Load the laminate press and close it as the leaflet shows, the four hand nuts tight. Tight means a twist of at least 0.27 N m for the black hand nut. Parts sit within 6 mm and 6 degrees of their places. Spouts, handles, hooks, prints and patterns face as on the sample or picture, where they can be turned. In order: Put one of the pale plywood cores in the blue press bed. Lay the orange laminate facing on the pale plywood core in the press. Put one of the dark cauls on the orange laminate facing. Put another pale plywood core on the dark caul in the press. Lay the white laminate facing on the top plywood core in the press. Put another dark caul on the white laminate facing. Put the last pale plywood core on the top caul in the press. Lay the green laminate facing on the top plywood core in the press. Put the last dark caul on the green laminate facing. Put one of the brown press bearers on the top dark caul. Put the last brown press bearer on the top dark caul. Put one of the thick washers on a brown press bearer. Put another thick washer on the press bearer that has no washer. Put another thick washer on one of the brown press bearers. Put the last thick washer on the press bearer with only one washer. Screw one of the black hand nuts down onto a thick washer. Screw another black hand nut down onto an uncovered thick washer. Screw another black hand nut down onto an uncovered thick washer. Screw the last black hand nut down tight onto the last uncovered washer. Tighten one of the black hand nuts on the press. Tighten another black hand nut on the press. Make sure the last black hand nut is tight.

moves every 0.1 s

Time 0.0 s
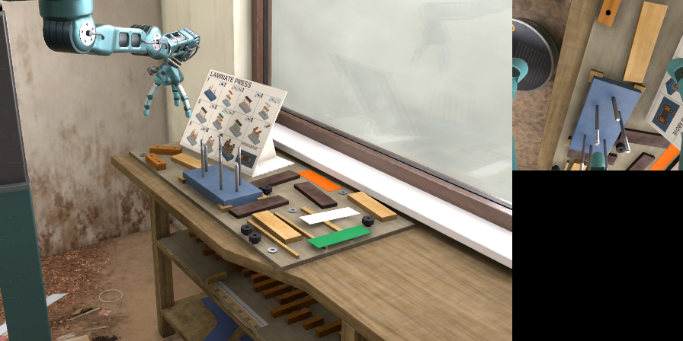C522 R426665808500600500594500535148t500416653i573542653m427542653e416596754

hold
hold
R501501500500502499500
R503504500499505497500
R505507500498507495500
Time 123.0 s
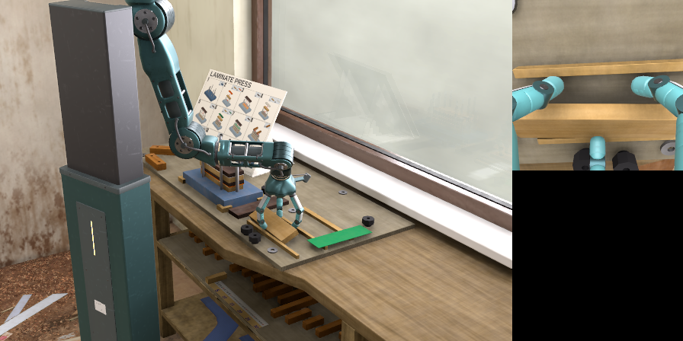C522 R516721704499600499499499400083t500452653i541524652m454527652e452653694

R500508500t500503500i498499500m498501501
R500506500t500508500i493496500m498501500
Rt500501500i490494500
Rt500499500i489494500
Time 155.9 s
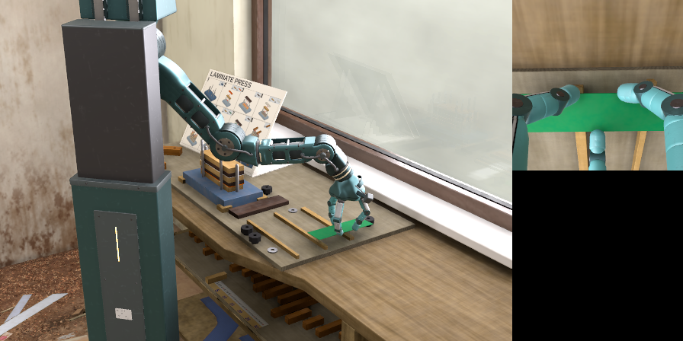C522 R561713682498600499400498497054t500470652i528516652m462522653e480654692

R493460517500494500500
R488459528500490500500
R483465536501487501500
R480471541501485501500
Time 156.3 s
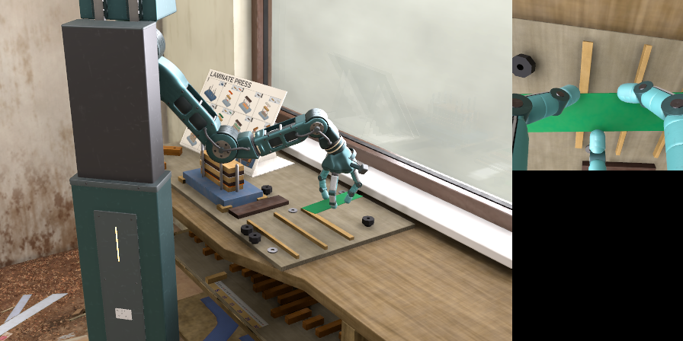C522 R556697695498600499402498482054t500470652i528516652m462522653e476657696

R479475543500484501500
R477479544500483500500
R475481544501483500500
R473483544501483501500
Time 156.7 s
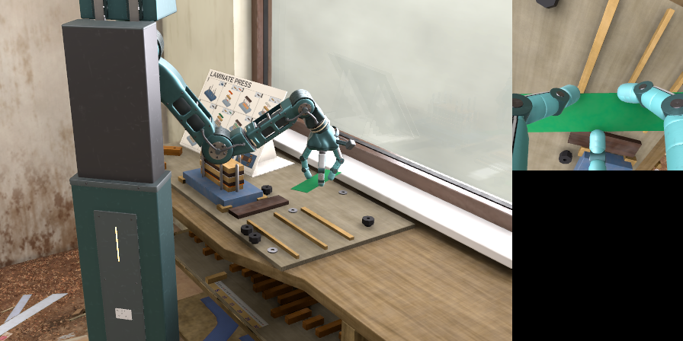C522 R546688713499600499409499459054t500470652i528516652m462522653e472661703

R472484543501482501500
R470486542501482501500
R468487542501482501500
R467488541501482501500
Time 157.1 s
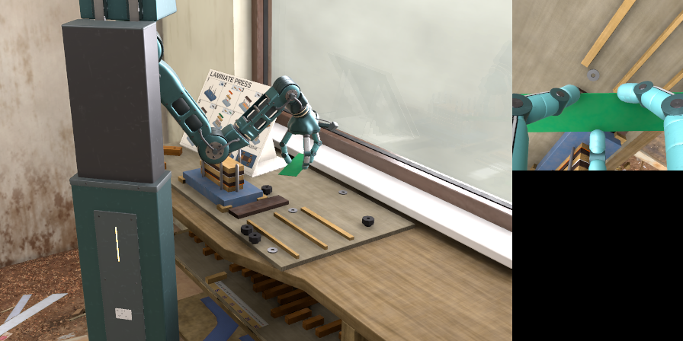C522 R532682731499600499423499436054t500470652i528516652m462522653e468663709

R466489540501482500500
R464491539501482500500
R463491538500482501500
R462492537500482501500
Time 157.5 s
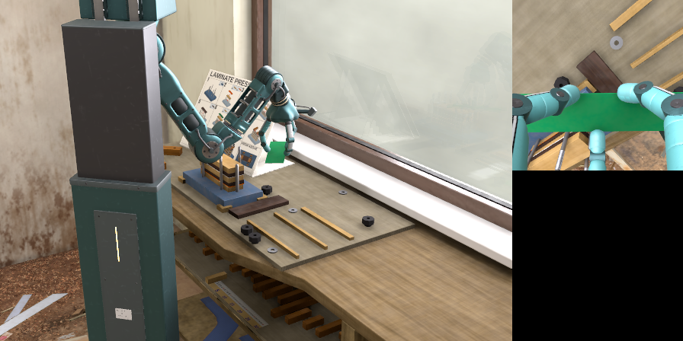C522 R517678748500600499443499418054t500470652i528516652m462522653e463665715

R461493535501482501500
R459494534501482500500
R458494533501482499500
R456496531502482499500
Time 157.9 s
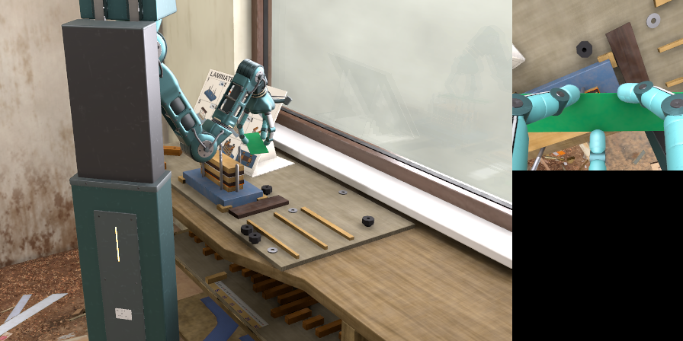C522 R500675762501600500467500406054t500470652i528516652m462522653e457666721

R455497530502482499500
R455498529502482499500
R456500527501483500500
R462502521500486501500
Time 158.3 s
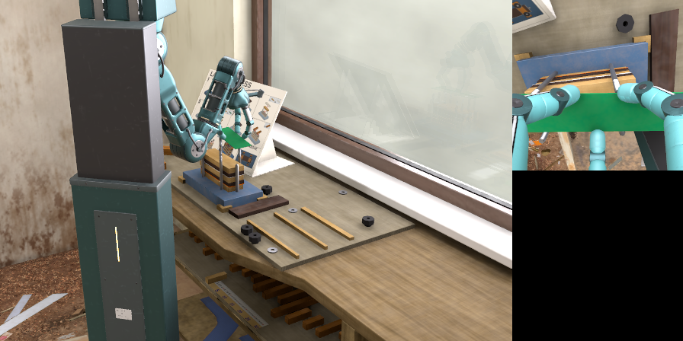C522 R481675774502600502492502400054t500470652i528516652m462522653e449668725

R470504516500489501500
R482506510499493502500
R491505505498496502500
R498503501
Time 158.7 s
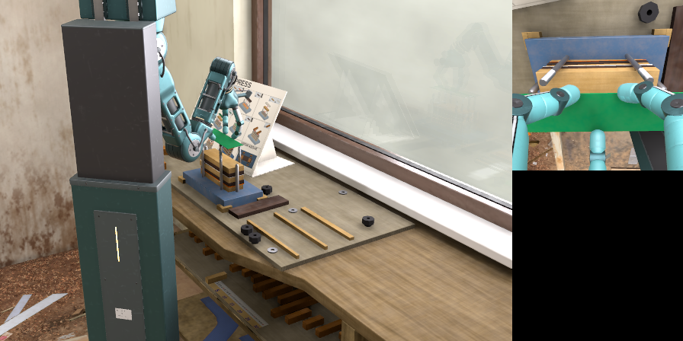C522 R474677778500600500501500400054t500470652i528516652m462522653e445669727

R500501500
hold
hold
R499503500
R499507500
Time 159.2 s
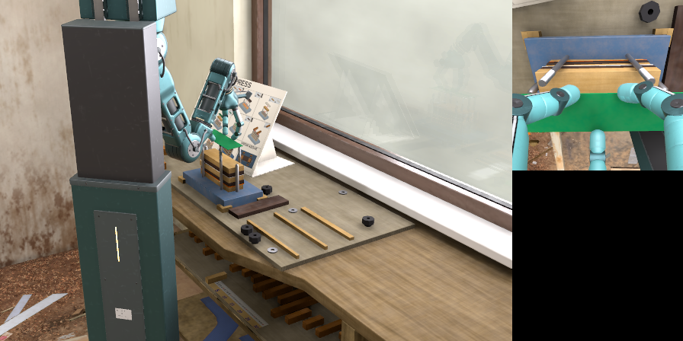C522 R474678778500600500501500400054t500470652i528516652m462522653e445669726

R499509500
R500508500
R500509500
R500512500
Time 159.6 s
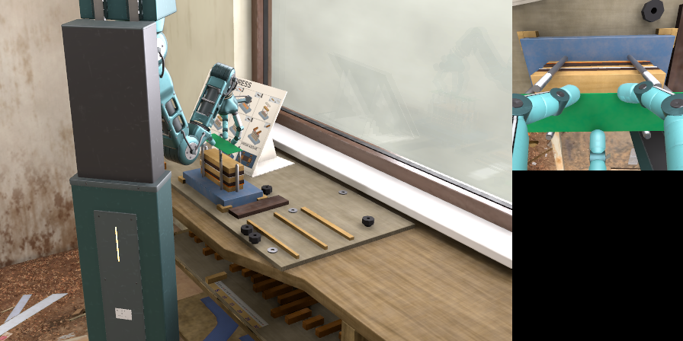C522 R474682778500600500501500400054t500470652i528516652m462522653e443670724

R500524500
R499533500
R499527500
R500514500
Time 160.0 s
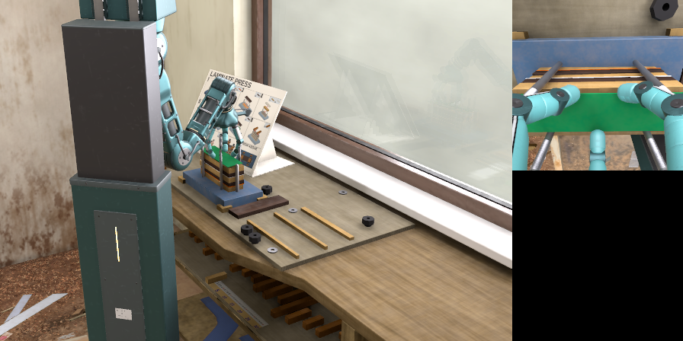C522 R473693778500600500501500400054t500470652i528516652m462522653e439673719

R501505500
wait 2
Ri495497498
Rt500497500i499500499m508495498
Rt500488501i508504500m501499499
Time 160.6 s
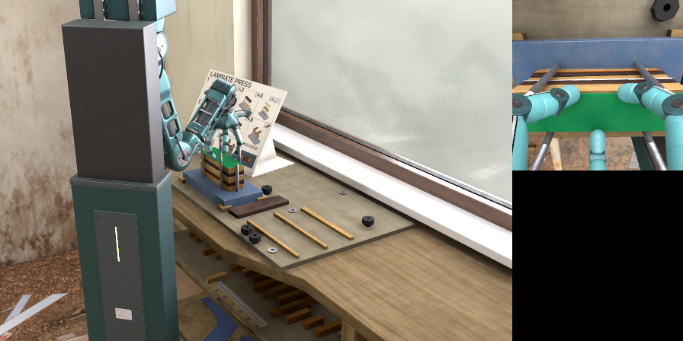C522 R473694778500600500501500400055t500469652i528516652m462522653e438673718

Rt500482501i513508500m497502499
R500500500t500484501i514508501m495503500
Rt500491500i510506500m495503500
Ri504502500
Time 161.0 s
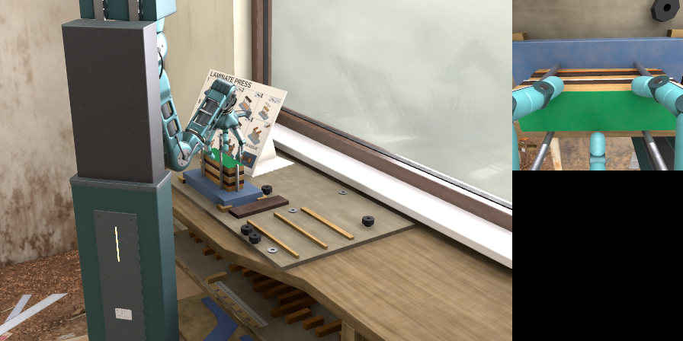C522 R473694778500600500501500400080t500452653i542524653m458524653e438673718

hold
R500499500
R500495500
R500489500
R500482500
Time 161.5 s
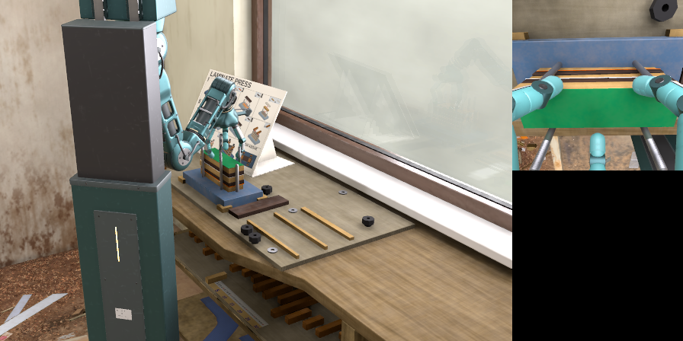C522 R473692778500600500501500400081t500451653i542524652m458525653e439672719

R500475500
R500472500
R502473498t500503500i498499500m502499500
R513479485503500498500t500509500i493496500m507496500
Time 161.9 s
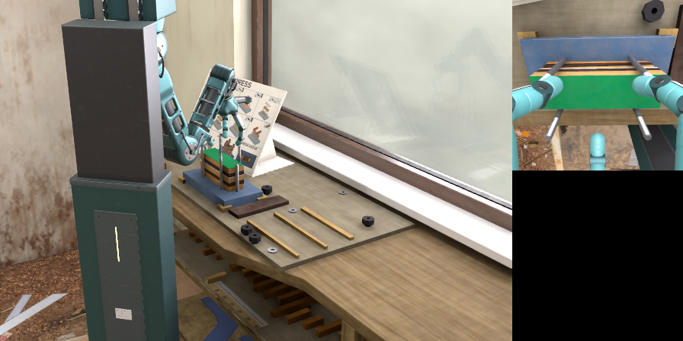C522 R474681777500600501501501400081t500452653i542524652m458524653e444670724

R525486470506499495500t500512500i490494500m510494500
R529497458505500495500t500512500i490494500m510494500
R526507453503500496500t500512500i490494500m511494500
R518515451502500496500t500512500i489494500m511494500
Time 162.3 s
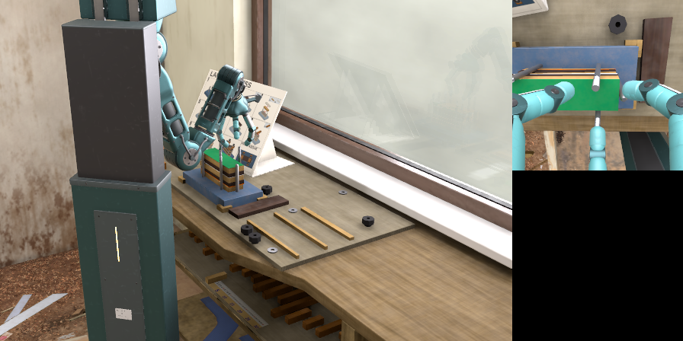C522 R485679762507599508502508400055t500466653i531518653m468518653e445672715

R510519451501499497500t500512500i490494500m511494500
R501523452t500513500i489494500m511494500
R493527454499499500500t500513500i489494500m511494500
R487531457499499501500t500506500i489494500m511494500
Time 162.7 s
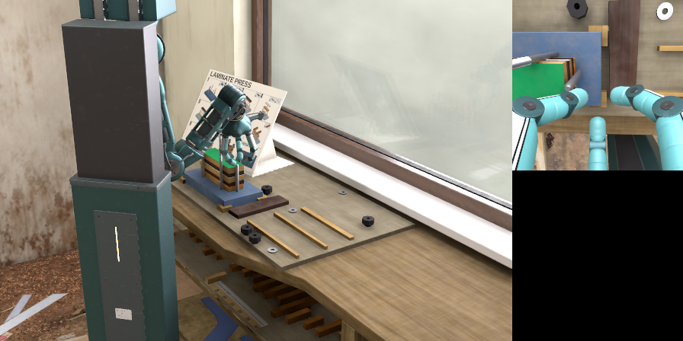C522 R486688741509599509503509400026t500481653i519511653m481511653e433675704

R484535461499499502500t500506500i495497500m505497500
R482540468498499504500i495497500m505497500
R483543474497499506500t500505499i496498498m504498498
R488539483496499508500t500501500i497499500m502499500
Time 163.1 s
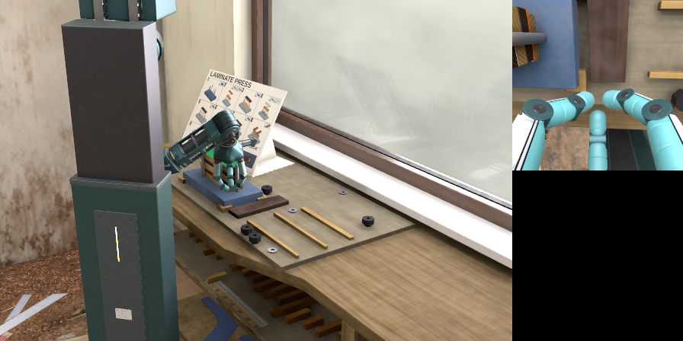C522 R479705727503600508504508400011t500487653i512507653m488507653e418676700

R494531491496499508500m501499500
R498522496497500506500t500499500
R500514498498500504500
R500507500
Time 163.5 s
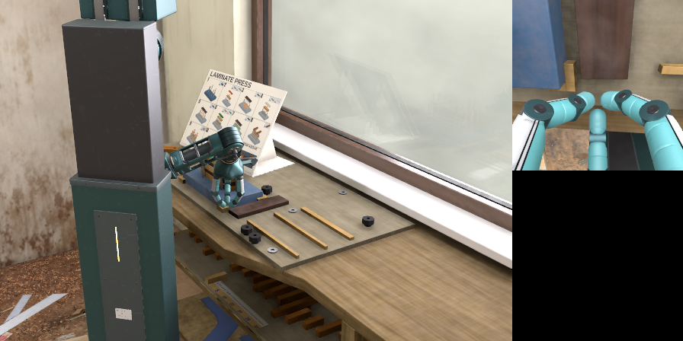C522 R477715724494600504504504400009t500487652i511506653m489506653e417676700

hold
hold
hold
R501509499
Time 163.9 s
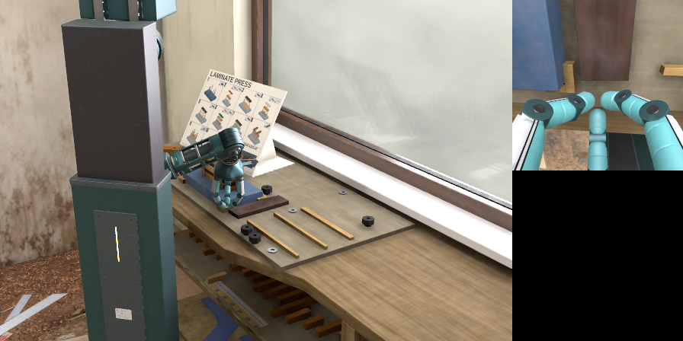C522 R476716724494600503504504400009t500487652i511506653m489506653e417676700

R501518499
R500518499
R501511501
R505505503
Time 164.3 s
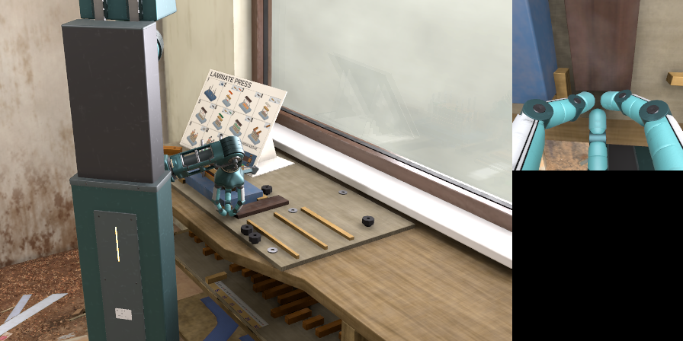C522 R477722724493600504504504400009t500487652i511506653m489506653e416675700

R510502506
R513500508
R514500508
R513500508
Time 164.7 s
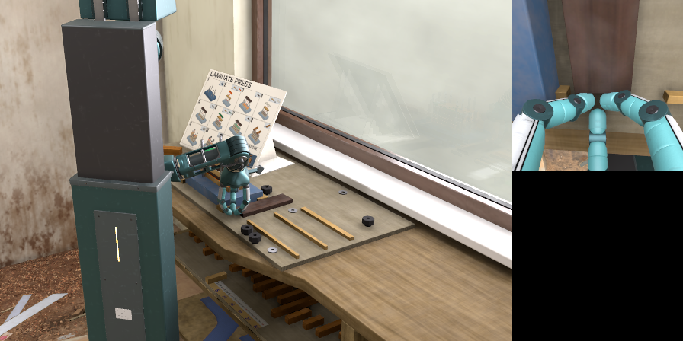C522 R482722727493600503504504400009t500487652i510506653m489506653e421676701

R513500508
R513500508i501501500
R513500508
R513500508
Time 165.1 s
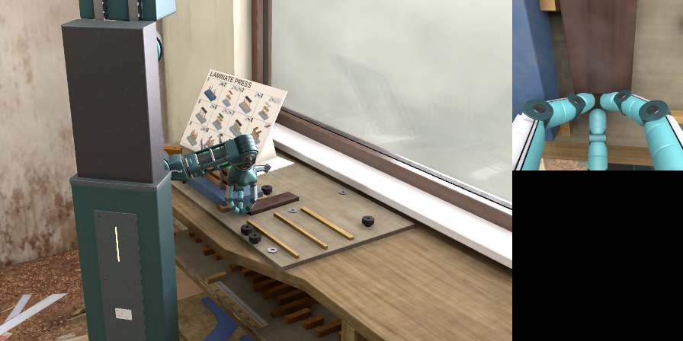C522 R487722730493600503504504400009t500487652i511506652m489506653e427676701

R513500508
R513500508
R512500507
R512500507
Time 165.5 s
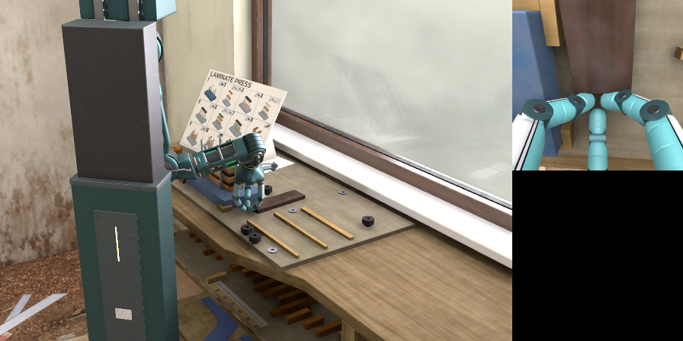C522 R493722734493600503504504400009t500487652i511506652m489506653e433675702

R512500507
R508499505
R503498502
R499493499
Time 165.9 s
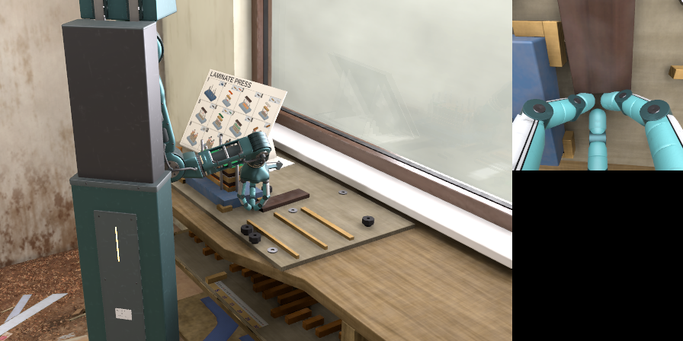C522 R496722736493600503504504400009t500487652i511507652m489506653e436675703

R497487498
R498484499
R499485500
R500490500
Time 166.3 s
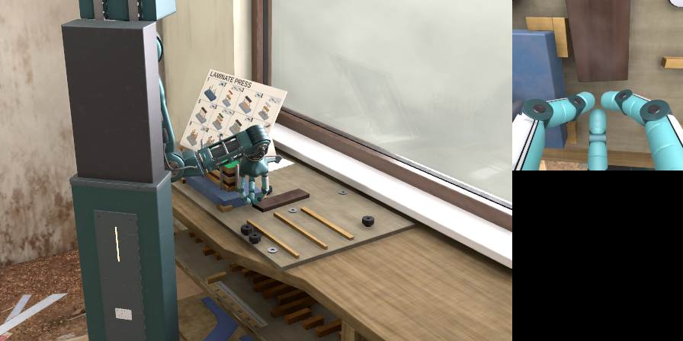C522 R495716735494600504504504400009t500487652i511507653m489506653e437675703

hold
hold
hold
R506496507500497499500t500494500i505503500m495503500
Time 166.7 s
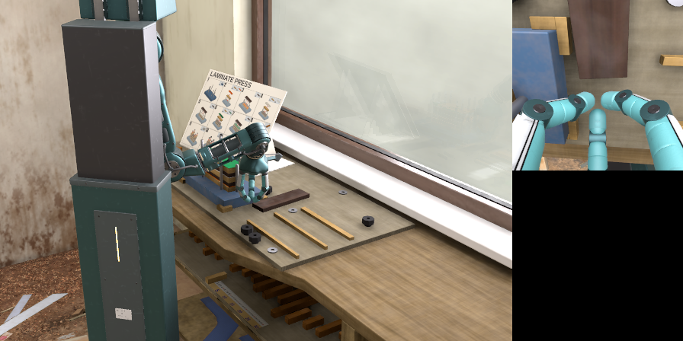C522 R495715735494600503505504400009t500487652i511507653m489506653e437675703

R514491516500493499500t500489500i509505500m490506500
R524490527500487498500t500484500i514508500m486508500
R531493535500483498500t500482500i516509500m484509500
R535495539500481498500t500482500i517510500m483510500
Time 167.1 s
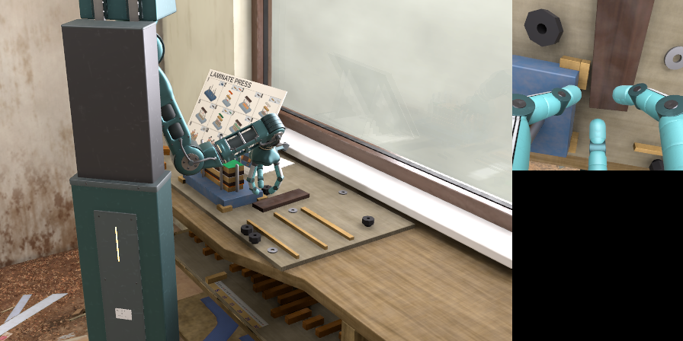C522 R506712747496600502525503403044t500469652i526515652m474515653e449671708

R535496539500481497500t500482500i517510500m483510500
R535498538500481497500t500482500i517510500m483510500
R533500537500482498500t500485500i514508500m486508500
R528501532500484498500t500490500
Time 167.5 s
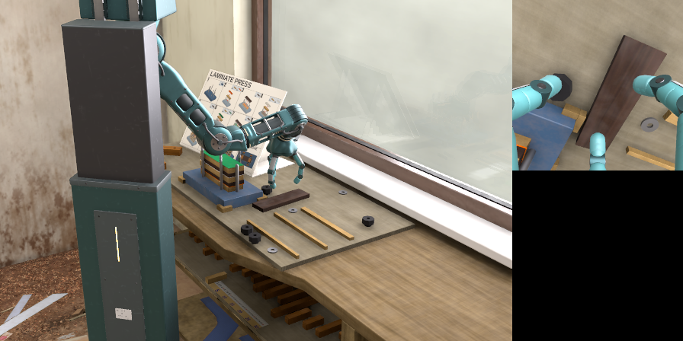C522 R521711763498600501550501413086t500448653i544526653m456526653e468661720

R522503525499488498500
R515505517500492499500
R509504510500495499500
R504503504
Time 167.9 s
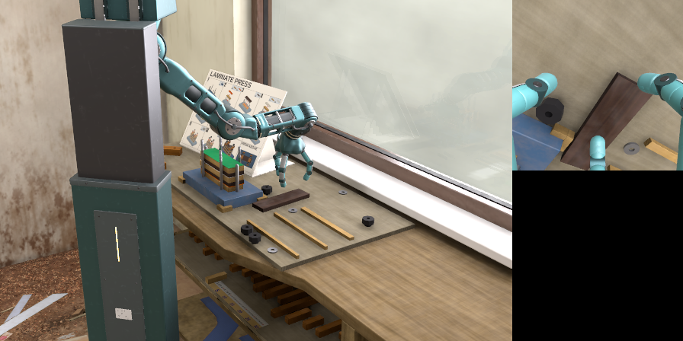C522 R527713770500600500559500420092t500445653i547527653m453527653e478651727

R501501501
hold
hold
B496500500
B483500500
